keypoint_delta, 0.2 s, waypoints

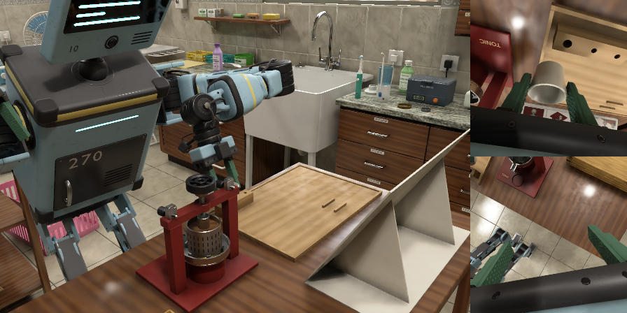R -408 254 671, 43 90 -2, -6 1 -100, 110. L -31 476 918, 32 90 -28, 68 -1 73, 51. Base. Camera 577, -1 39 92, 100 2 0

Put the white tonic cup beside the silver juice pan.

R501499500500501501499501501 L424508442491501492505500507 B500500500
